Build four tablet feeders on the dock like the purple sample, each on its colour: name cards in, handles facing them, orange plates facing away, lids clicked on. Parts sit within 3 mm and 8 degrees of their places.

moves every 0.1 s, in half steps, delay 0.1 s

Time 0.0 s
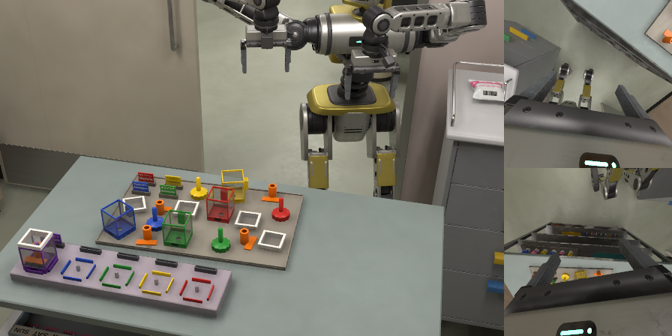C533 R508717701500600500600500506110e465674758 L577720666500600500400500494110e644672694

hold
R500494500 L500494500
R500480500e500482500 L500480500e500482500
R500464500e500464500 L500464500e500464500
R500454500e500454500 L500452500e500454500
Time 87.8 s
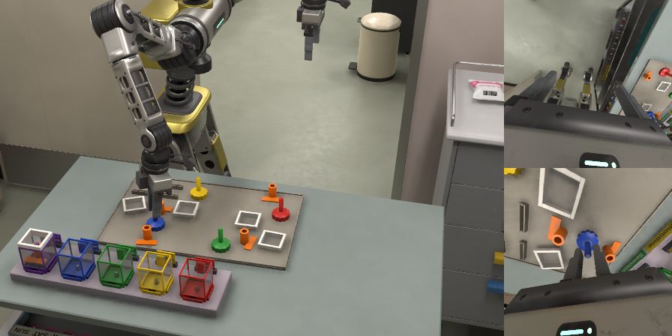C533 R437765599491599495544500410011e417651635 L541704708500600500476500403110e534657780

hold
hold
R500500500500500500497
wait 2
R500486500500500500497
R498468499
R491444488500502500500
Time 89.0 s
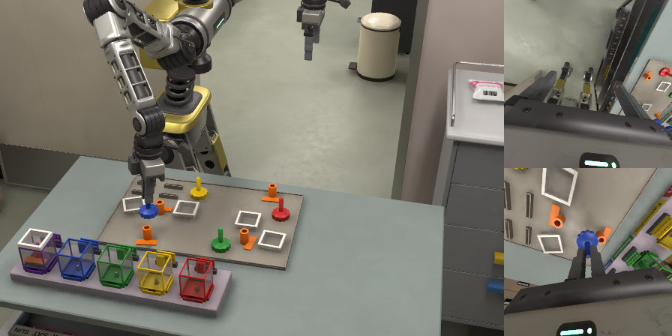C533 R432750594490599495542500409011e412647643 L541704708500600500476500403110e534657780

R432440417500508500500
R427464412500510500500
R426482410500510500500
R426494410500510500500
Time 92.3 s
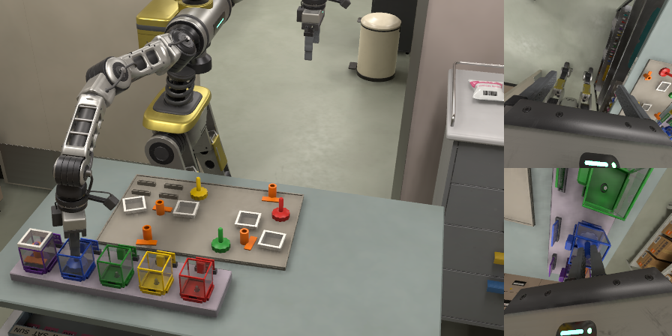C533 R397757552491599496532499405011e413683622 L541704708500600500476500403110e534657780

R502502499500440500500
R502504499500448500500
R502508499499462498500
R500510500499480498500
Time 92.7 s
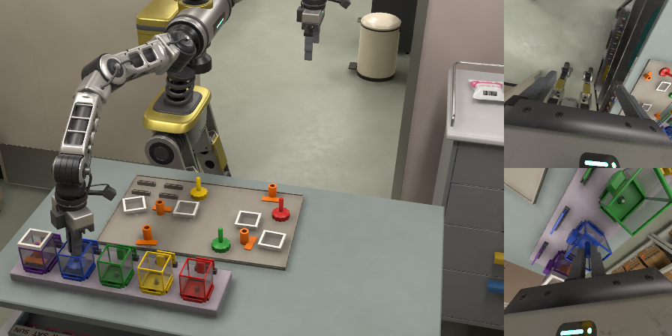C533 R398757552492599493565500424011e410681624 L541704708500600500476500403110e534657780

R500510500500492500500
R500506500
hold
hold
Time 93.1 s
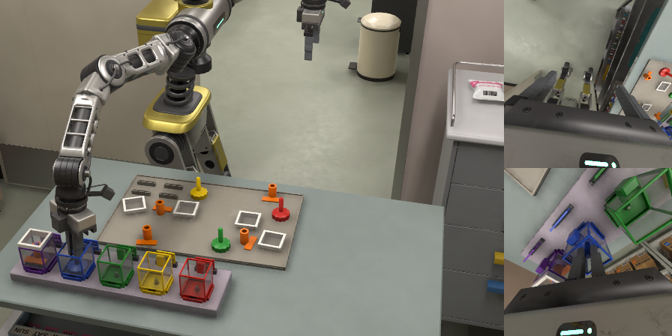C533 R398759552493599492572500431011e410682624 L541704708500600500476500403110e534657780

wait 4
R498502501500500500509
hold
hold
hold
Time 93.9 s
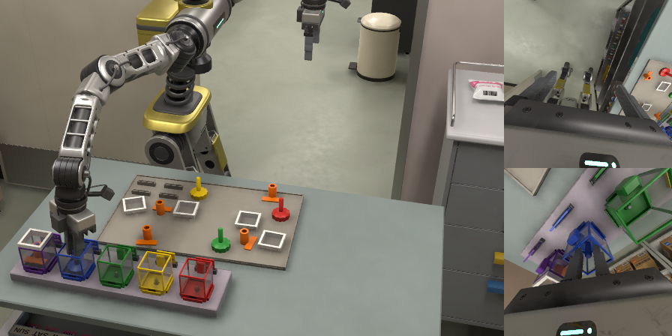C533 R397759552493599492572499431020e410682624 L541704708500600500476500403110e534657780

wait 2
R502486499
R500472500
R498456501
R502452499
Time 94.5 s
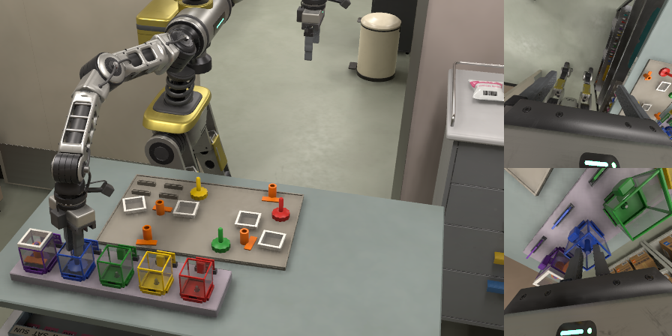C533 R397754552493599492572499431020e409680625 L541704708500600500476500403110e534657780

R518464506
R534480512
R559494519502502499500
R581498526500504500504
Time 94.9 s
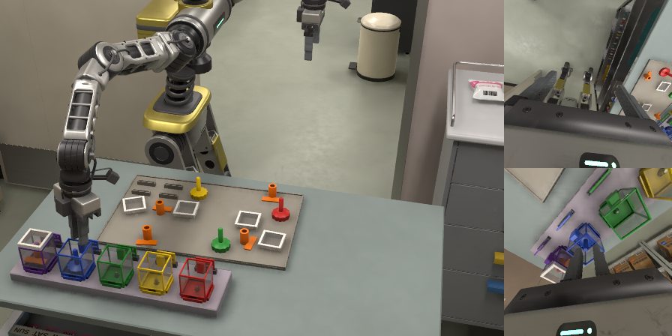C533 R402749553493599492572500431020e409675626 L541704708500600500476500403110e534657780

R604502534
R618500539500502500500
R627500541e519474501
R627500541499504498504
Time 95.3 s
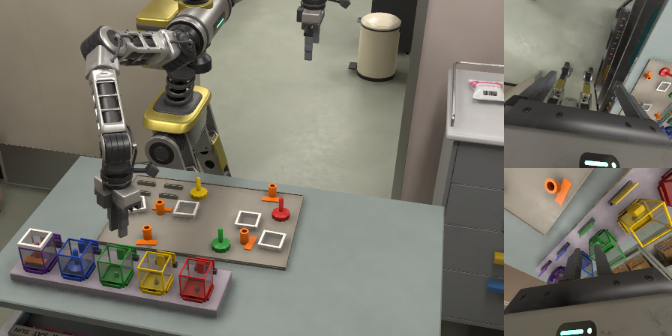C533 R425749561492599492571500429024e411666628 L541704708500600500476500403110e534657780

R624502539
R624502539502504499500
R627502541
R624502539500502500500
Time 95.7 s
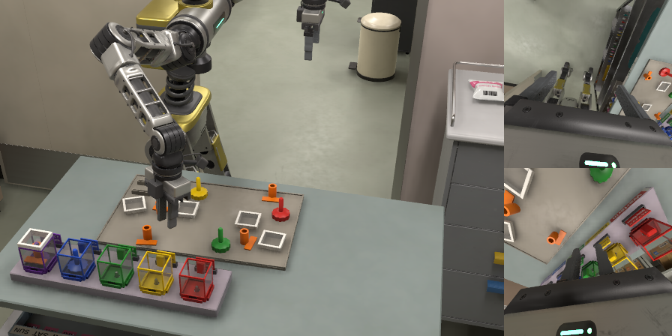C533 R452749569492599493569500428028e417663627 L541704708500600500476500403110e534657780

R611504537500502500500
R593508531
R570522523499502498500
R547534514499502498500
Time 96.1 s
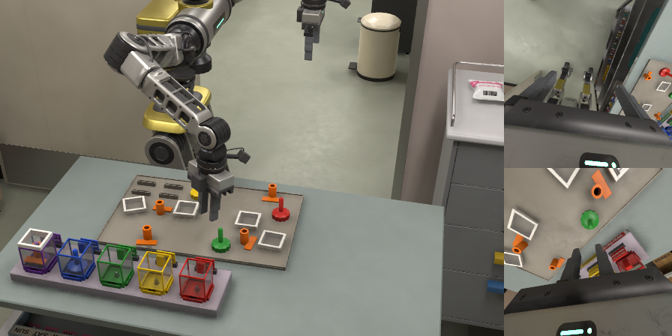C533 R474750577492599493568500427028e426667622 L541704708500600500476500403110e534657780

R524534506
R509526502
R500514500
hold
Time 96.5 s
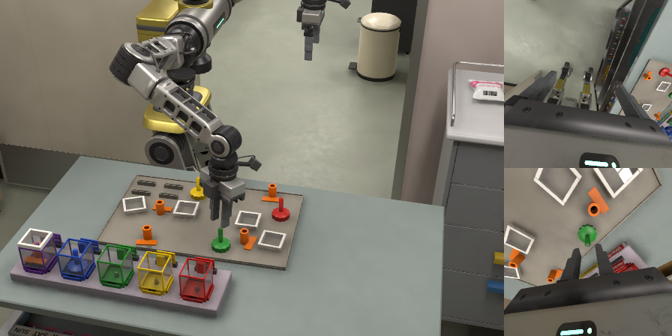C533 R479757578492599493568500426028e429672619 L541704708500600500476500403110e534657780

hold
hold
R500508500
R500518500
R500530500
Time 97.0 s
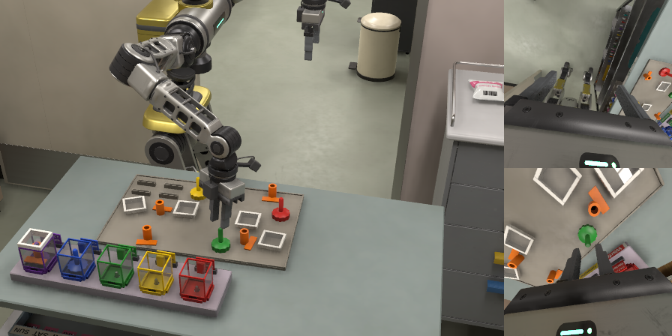C533 R479757578493599493568500427028e429673619 L541704708500600500476500403110e534657780

R500534500
R500530500
R500524500
R500512500
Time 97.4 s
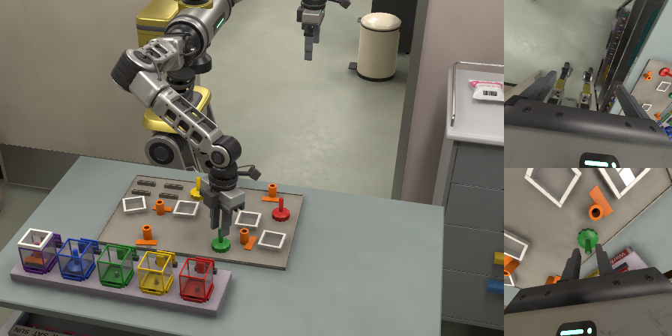C533 R479764578492599493568500427028e430676618 L541704708500600500476500403110e534657780

hold
hold
R500500500500500500480
hold
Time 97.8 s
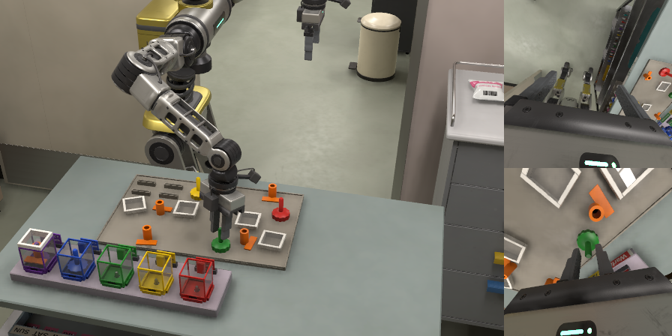C533 R479765578493599493568500427028e430677617 L541704708500600500476500403110e534657780

hold
hold
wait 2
R500486500
R498468499
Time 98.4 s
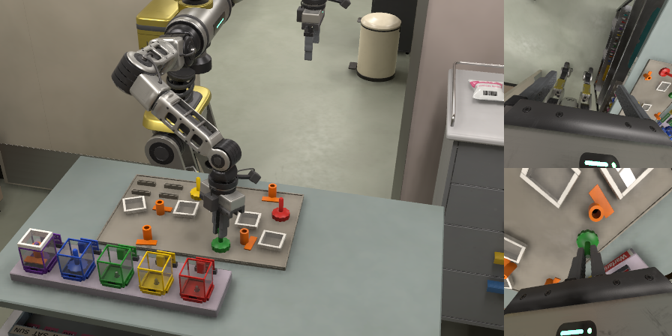C533 R479765578492599493568500427011e430677617 L541704708500600500476500403110e534657780

R488444493
R473426484
R453414473500498500500
R434412464
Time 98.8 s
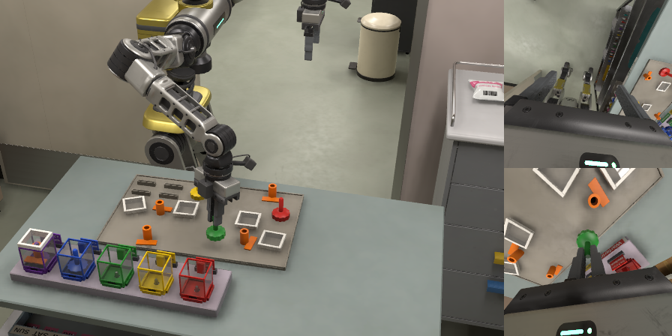C533 R475752576493599492568500427011e428670620 L541704708500600500476500403110e534657780

R417422454502498501500
R406438449501498502500
R401462446500496500500
R400482444500496500500
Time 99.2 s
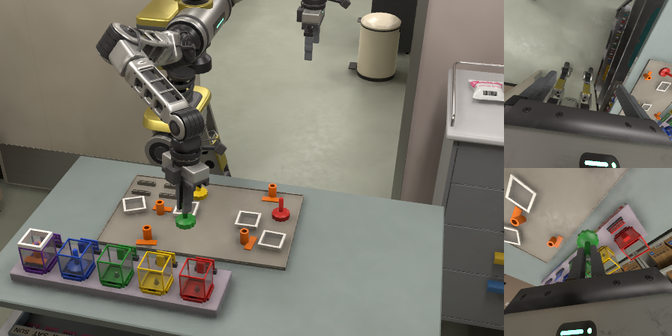C533 R457737566493599493569500428011e421663625 L541704708500600500476500403110e534657780

R400494444
R403500445499496502500
R407500448
R413500453
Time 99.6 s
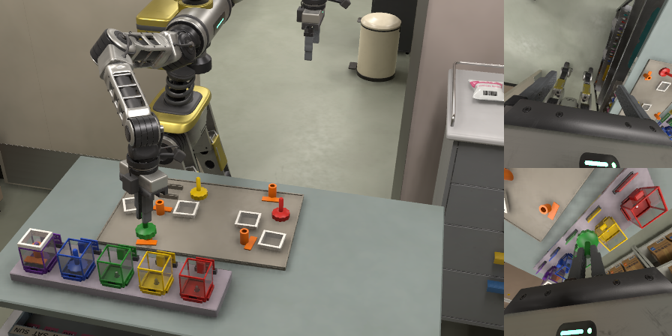C533 R436736554493599493571500430011e417667625 L541704708500600500476500403110e534657780

R430500461500498500500
R449500470
R468500482
R483502492
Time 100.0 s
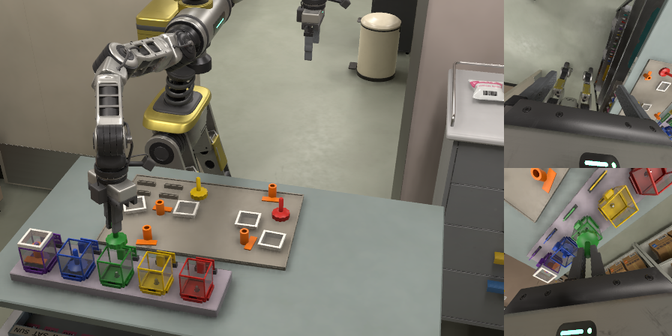C533 R422736546493600493572500431011e418674622 L541704708500600500476500403110e534657780

R495508497
R499512498
R500510500
hold
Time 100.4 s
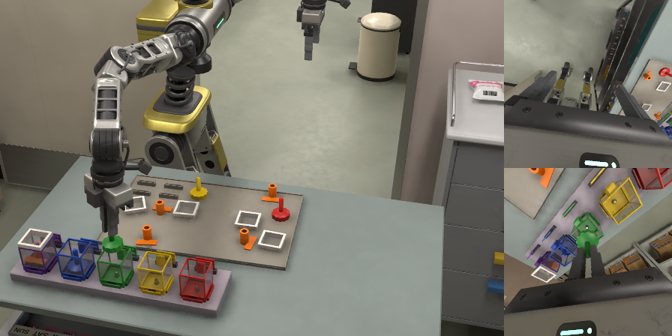C533 R421738546493599493572500431011e419676621 L541704708500600500476500403110e534657780

hold
hold
R502508499
R499516498
R500530500
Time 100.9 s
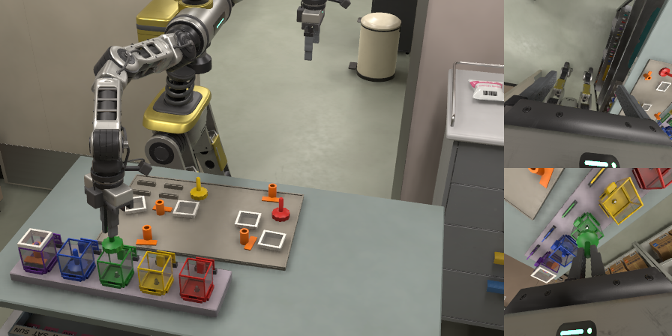C533 R421738546493599493572500431011e419676621 L541704708500600500476500403110e534657780

R500540500
R502550499
R500554500
R500552500
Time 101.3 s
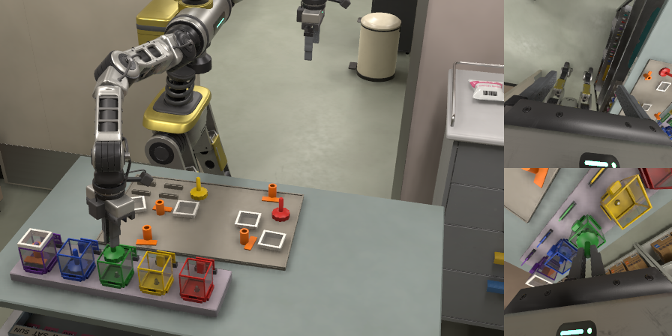C533 R421748546493599493572500431011e419680620 L541704708500600500476500403110e534657780

R500546500
R500534500
R500522500
R498510501
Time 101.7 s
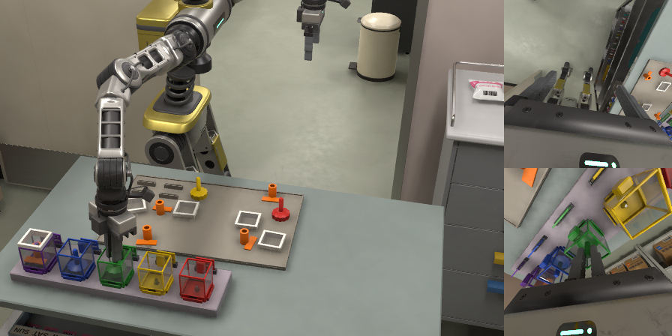C533 R421756546493599493572500431011e420683619 L541704708500600500476500403110e534657780

hold
hold
R502502499502516499500
R502500499502536499500
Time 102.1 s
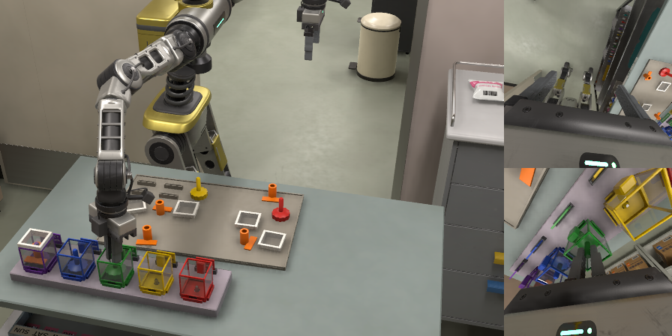C533 R421757546493599492572500430011e420683619 L541704708500600500476500403110e534657780

R501500502500552500500
R501502502498560501500
R500504500500552500500
R500508500502538499500
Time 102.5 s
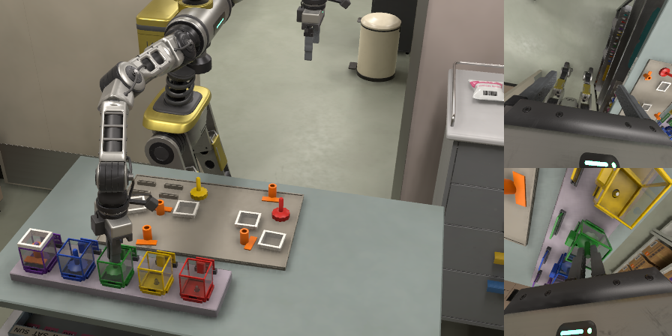C533 R421757546491599495544500410011e422684618 L541704708500600500476500403110e534657780

R500510500500520500500
R500510500
R500506500
hold
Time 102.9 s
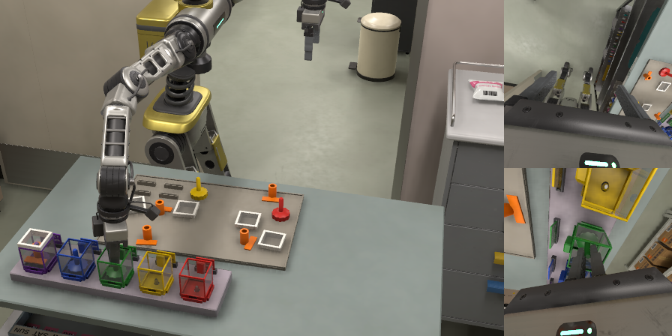C533 R421759546490599497528500404011e424687617 L541704708500600500476500403110e534657780

hold
R500500500500500500509
hold
hold
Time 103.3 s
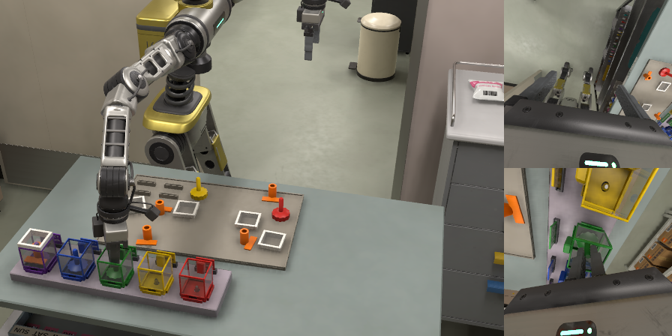C533 R421759546490599497528500404020e424687617 L541704708500600500476500403110e534657780

hold
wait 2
R500488500
R500472500
R500458500
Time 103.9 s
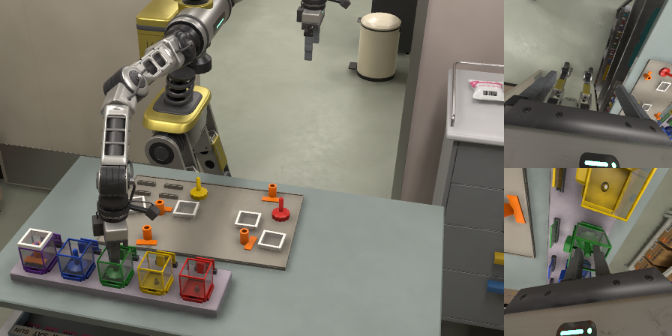C533 R421757546490599497528500404020e424686617 L541704708500600500476500403110e534657780

R501456502
R503468505
R507482512502498499500
R517494533501496498500
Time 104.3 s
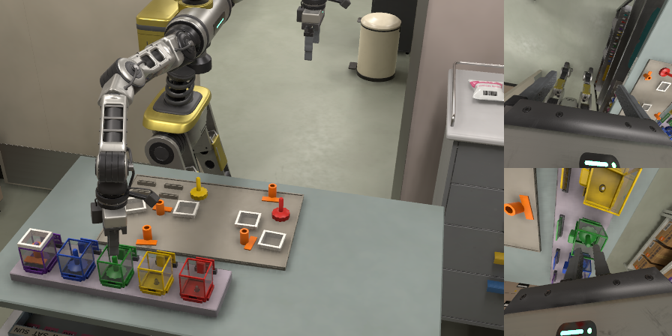C533 R421750546490599497528500404020e422682618 L541704708500600500476500403110e534657780

R527498555501494496504
R538500579502492493500e452434544
R546500595502492493504e453436548
R552502608502490493500
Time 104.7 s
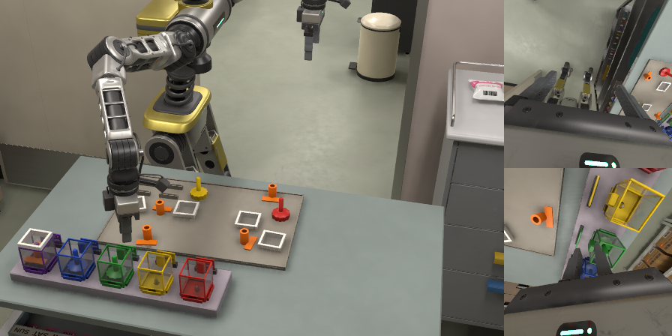C533 R427750559493600498533500405025e415671624 L541704708500600500476500403110e534657780

R557500619504488493500
R560500625506488490500
R562500624506488490500
R562500624504488493500
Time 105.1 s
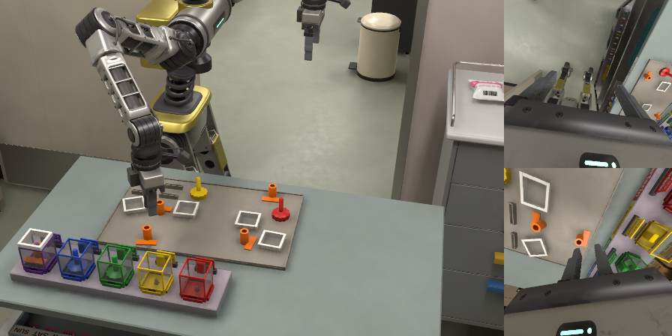C533 R439750584499600499540500408025e408658635 L541704708500600500476500403110e534657780

R562500624504486493503
R562500624506486492500
R560502623506488492500
R555504612506490492500
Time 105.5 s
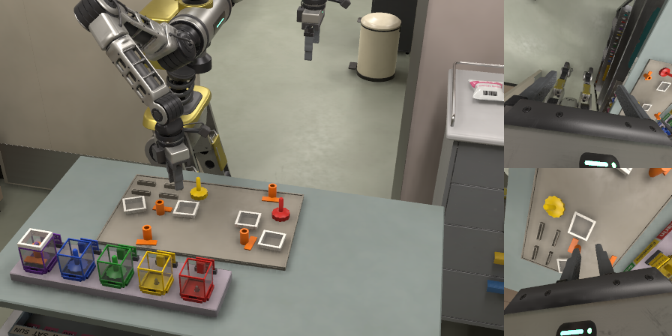C533 R452750611504600502549500413028e406650644 L541704708500600500476500403110e534657780

R549504597504490493500
R536514573505492495500
R524528552503494497500
R514532527
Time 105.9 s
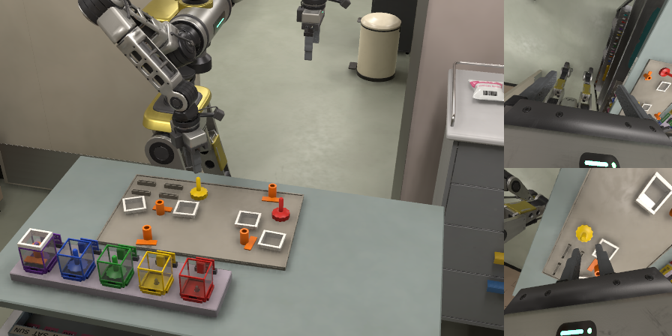C533 R461752629508600505554500416028e409646646 L541704708500600500476500403110e534657780

R505528511
R501516502
R500506500
hold
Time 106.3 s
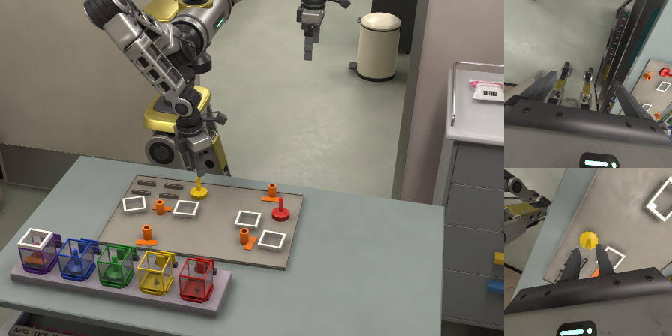C533 R462756632509599506555500416028e413647642 L541704708500600500476500403110e534657780

hold
R500508500
R500518500
R499528498
R499534498
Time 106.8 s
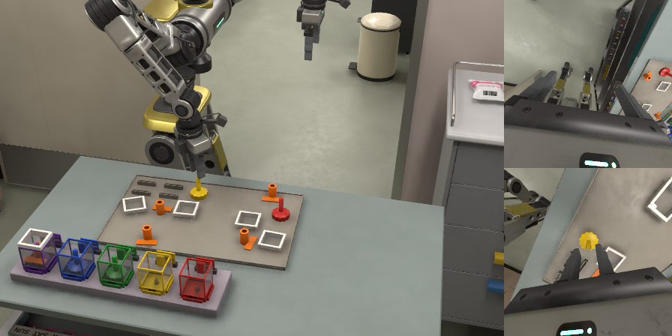C533 R462758632509599506555500416028e414647640 L541704708500600500476500403110e534657780

R500532500
R500524500
R500512500
hold
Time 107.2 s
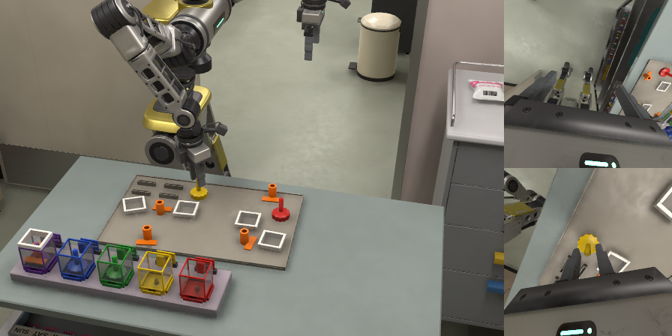C533 R462765632509599506555500416028e418650635 L541704708500600500476500403110e534657780

hold
R500498500500500500480
hold
hold
hold
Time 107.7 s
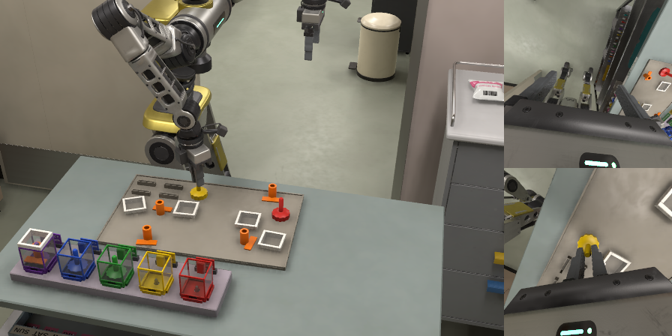C533 R462765632509599506555500416011e418650635 L541704708500600500476500403110e534657780

hold
hold
R500486500500500500497
R499468498500502500500
R498446484500510500500
